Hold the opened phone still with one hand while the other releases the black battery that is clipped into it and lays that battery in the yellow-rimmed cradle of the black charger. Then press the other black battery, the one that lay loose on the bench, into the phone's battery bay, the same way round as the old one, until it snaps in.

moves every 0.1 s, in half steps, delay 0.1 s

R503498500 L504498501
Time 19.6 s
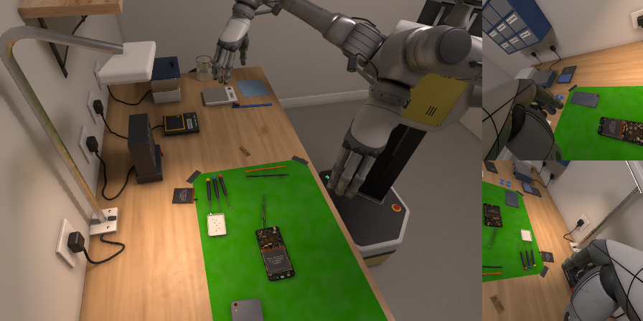C546 R501615456500600500448500414104t509490633i525612635m507613635r489613631e536589557 L561607353500600500552500586104t509510633i525388635m506387635r489387631e660570359

Lt501495501i500497499m500499500
Lt504473505i501484493m500490499r500496499
Lt511435500i503468481m499475495r498487496
Lt517407480i503464474m499462487r495468484
Lt517414466i503474478m498460478r494468482
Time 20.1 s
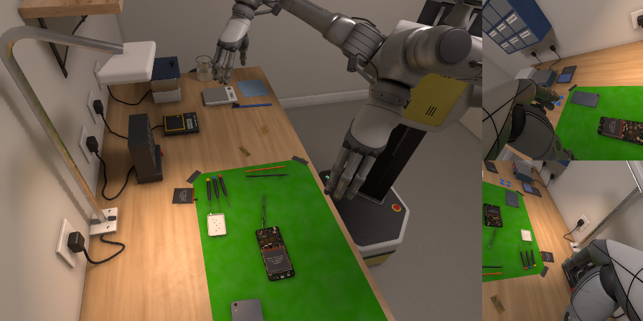C546 R501615455500600500448500414104t509490633i525612635m507613635r489613631e536589557 L561607353500600500552500586074t518451635i527359619m506362631r487372626e660570359

Li501488488m499478485r494472479
Li501495494m499489490r497490492
Lt502493493
Lt500499498i502506505m500528518r501512510
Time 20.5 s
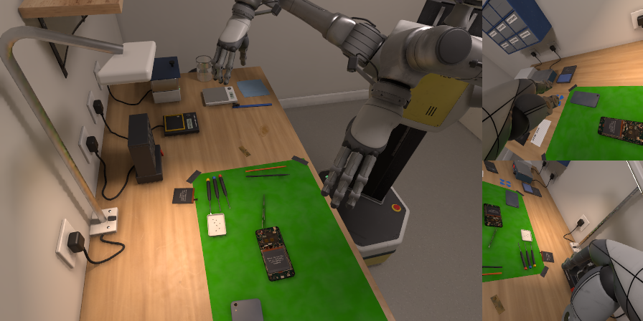C546 R501615455500600500448500414104t509490633i525612635m507613635r489613631e536589557 L561607353500600500552500586039t530398604i528349610m505338614r481347609e660570359

Lt499505499i503515512m500590515r504566521
Lt498514499i502526517m501615472r507606489
Li502520512m501584439r507594446
Lt498511500r504547438
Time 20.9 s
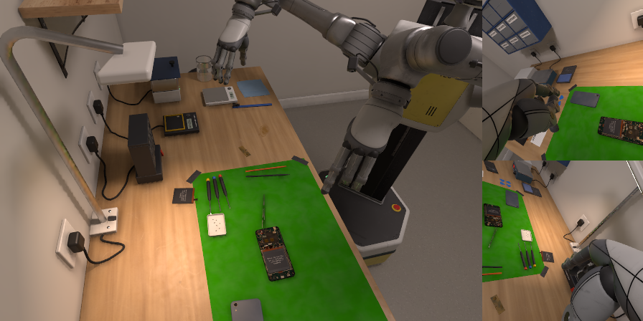C546 R501615455500600500448500414104t509490633i525612635m507613635r489613631e536589557 L561607353500600500552500586000t529405602i531371627m505445612r487437619e660570359

Lt499507501i500507503
Lt500503500
Lt500502500r500499494
Ri499500500m500498500 Lt500501501i500501500m501500497
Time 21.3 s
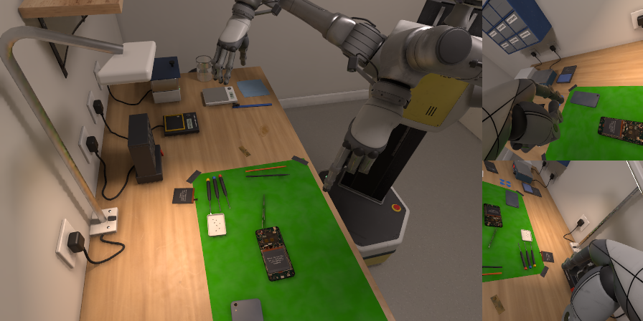C546 R501615455500600500448500414104t509490633i525612635m507613635r489613631e536589557 L561607353500600500552500586000t527413602i531381631m505458575r489460567e660570359

Ri497500500m499479498r500489501 Lt500502501r500499497
Ri494500500m498453484r499455493 Lt500501500
Ri493500499m500441458r499437468 Lt500501500
Rm501458454r500446443 Lm500500497
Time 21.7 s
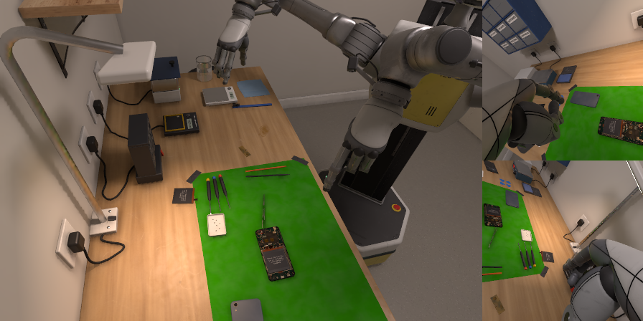C546 R501615455500600500448500414082t509490633i519612635m505565618r488568623e536589557 L561607353500600500552500586000t527414601i531382631m506457574r489459563e660570359

Rm502482466r501475449
Rr501494476
Rm500499493r501499493
Rm500500495r501500497 Lm500500497
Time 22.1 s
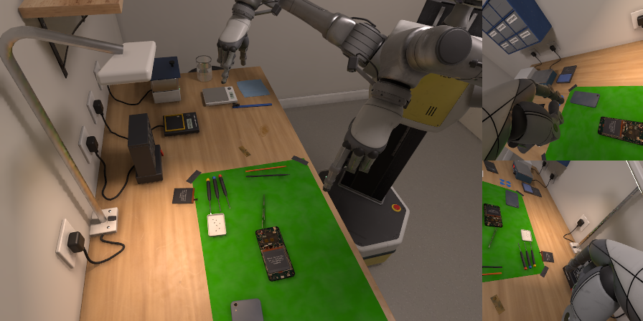C546 R501615455500600500448500414074t509490633i517612634m507547584r489543575e536589557 L561607353500600500552500586000t527414602i531382631m505457573r489459563e660570359

hold
Rr500501498
Lm501500498
hold
hold
Lm500500498
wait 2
R504498498t500502501i499498501 L503502500
R509506481t501506501i499491502 L500520494
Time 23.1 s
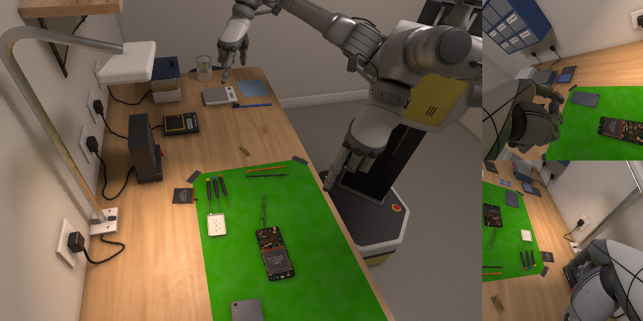C546 R501615455500600500448500414074t509490633i517612634m507547580r489543571e536589556 L561608353500600500552500586000t527414602i531382631m506457571r489459563e660570359

R515514457t501509501i499487502 L498544485
R522524428500502500500t501510500i500486500 L496574475503506506500
R529532407499506499500i500490499 L496596466506514514500
R534538392497512500500i501492496 L497612459509522519500
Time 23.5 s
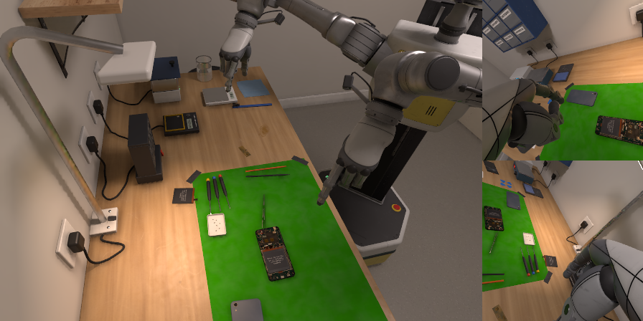C546 R504619445501600500448501415055t510501636i516597636m507547580r489543571e533585551 L559619349498600501554500584000t527414602i531382631m506457571r489459563e660575357

R537542385496518499500t500502499i500492493 L495622458512526525500
R539544381494522497500t501505500i500496495 L494628456515530528500
R537544379493526496500t502509496i500496495 L494630456515532528500
R536544378491528498500t502510493i500497496e470458367 L494630459514530529500
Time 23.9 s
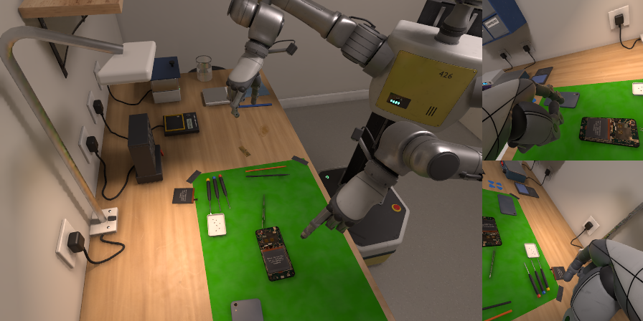C546 R511629418503600497435500424044t511507634i516588629m507547580r489543571e522575526 L557647340482597514571503570000t527414602i531382631m506457571r489459563e671601345

R537544379491530498500t502508493i500497497e478462358 L496628463513526528500
R537542379491532498500t501504495e486470349 L497620473509520522500
R537542379490532496500t500503500i500498500e496480344 L499604483508514515500
R537544379490532496500t500505501i501494499m500500498r500500498 L500582494
